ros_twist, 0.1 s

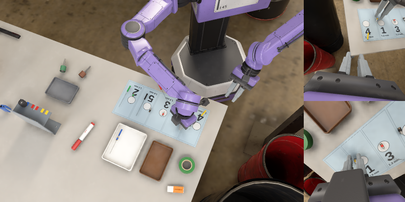R 576 -362 24, 6 -13 -99, -91 -43 0, 15. L 518 -136 60, 35 -48 -80, -81 -59 0, 22. Camera 914 -465 1152, -38 1 -92, 21 98 -7

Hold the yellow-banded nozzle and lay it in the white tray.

right_twist: {linear: {x: 0.003, y: 0.000, z: -0.013}, angular: {x: 0.00, y: 0.00, z: 0.00}}
right_gripper: {position: 0.015}
left_twist: {linear: {x: 0.000, y: 0.000, z: 0.000}, angular: {x: 0.00, y: 0.00, z: 0.00}}
left_gripper: {position: 0.022}
